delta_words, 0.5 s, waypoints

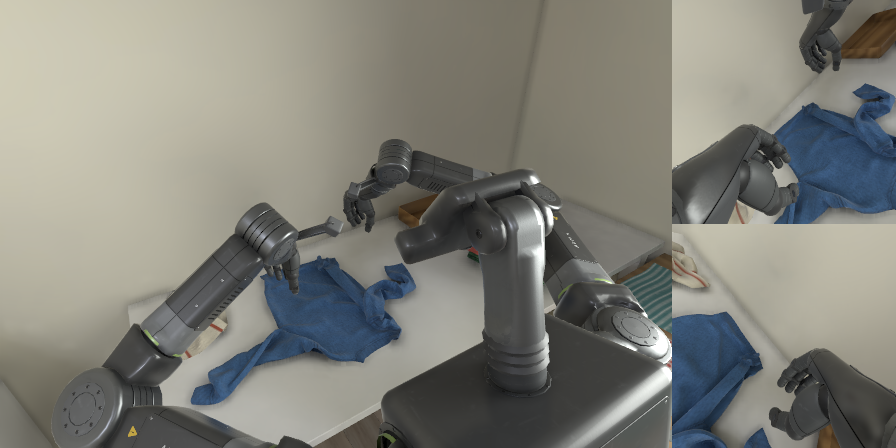R 39 492 816, 8 99 7, -66 0 75, 28, tips 15 25 124, 21 68 125, 4 68 125, -12 69 122, -27 71 110. L -108 481 593, 7 99 7, 19 6 -98, 28, tips 15 -25 124, 21 -69 125, 4 -69 125, -13 -68 122, -28 -71 109. Base. Camera 675, -2 51 86, 100 5 0

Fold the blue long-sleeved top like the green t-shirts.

R right 82 up 20 near 45 tipnear 2 cw 2 tipleft 6 close 1t500500500i500500500m500501500r500500500l500500500 L left 46 up 10 away 17 tipnear 2 ccw 8 tipleft 5 open 1t500501500i500500499m500500500r500500500l500500500 B500500500
